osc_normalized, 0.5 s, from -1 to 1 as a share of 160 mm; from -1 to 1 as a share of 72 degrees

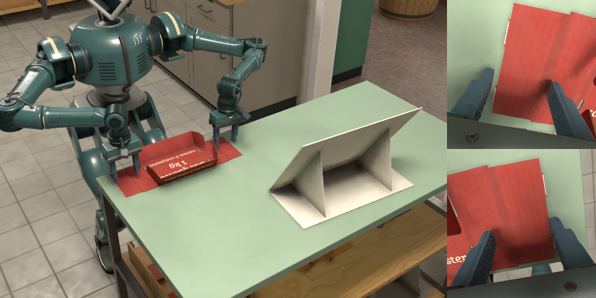R 443 -153 840, 0 4 -100, -1 -100 -4, 60. L 438 217 825, -1 -6 -100, 1 -100 6, 60. Base. Camera 1741 -588 1862, -70 43 -57, 52 85 0

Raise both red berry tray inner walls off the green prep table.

[0.001, -0.049, -0.140, 0.012, 0.000, 0.000, -0.09, 0.036, 0.004, -0.074, -0.008, 0.001, 0.000, -0.10, 0.000, 0.000, 0.000]
